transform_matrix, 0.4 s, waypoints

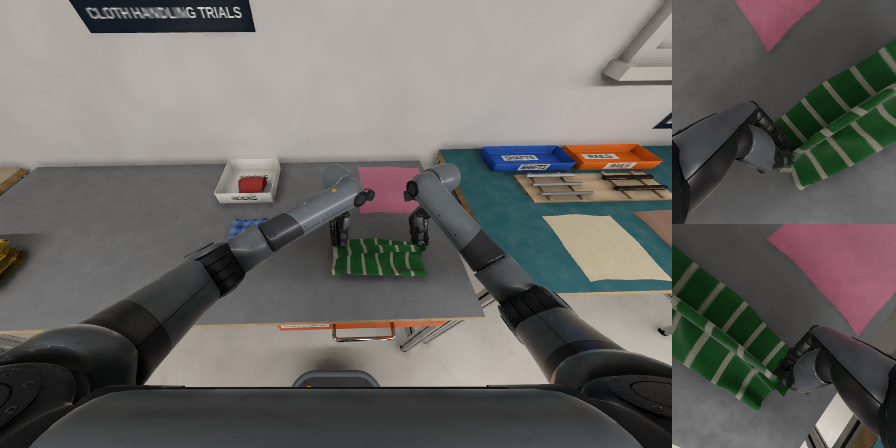R 520 -263 859, -69 -3 -72, 72 2 -69, 0, tips 14 44 123, 24 52 125, 6 56 126, -13 47 121. L 521 -23 857, -68 -1 -73, -73 -2 68, 0, tips 16 -38 124, 24 -52 125, 6 -52 125, -13 -48 121. Base. Head 0 52. Camera 125 0 1461, 62 0 -79, 0 -100 0
right matrix: -0.038 0.724 -0.689 0.520 0.999 0.024 -0.030 -0.263 -0.005 -0.690 -0.724 0.859; gripper: 0.000; thumb: 0.014 0.044 0.123; index: 0.024 0.052 0.125; middle: 0.006 0.056 0.126; ring: -0.013 0.047 0.121
left matrix: 0.021 -0.730 -0.683 0.521 -1.000 -0.016 -0.014 -0.023 -0.001 0.683 -0.731 0.857; gripper: 0.000; thumb: 0.016 -0.038 0.124; index: 0.024 -0.052 0.125; middle: 0.006 -0.052 0.125; ring: -0.013 -0.048 0.121
base: 0.000 0.000 0.000
head: -0.002 0.908

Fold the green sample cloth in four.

right matrix: -0.039 0.669 -0.742 0.537 0.999 0.019 -0.035 -0.263 -0.010 -0.743 -0.669 0.846; thumb: 0.022 0.079 0.104; index: 0.022 0.028 0.114; middle: 0.006 0.041 0.119; ring: -0.012 0.047 0.121
left matrix: 0.019 -0.674 -0.738 0.538 -1.000 -0.015 -0.012 -0.024 -0.003 0.738 -0.675 0.844; thumb: 0.020 -0.060 0.116; index: 0.023 -0.038 0.120; middle: 0.006 -0.046 0.122; ring: -0.012 -0.048 0.121
head: 0.000 0.908
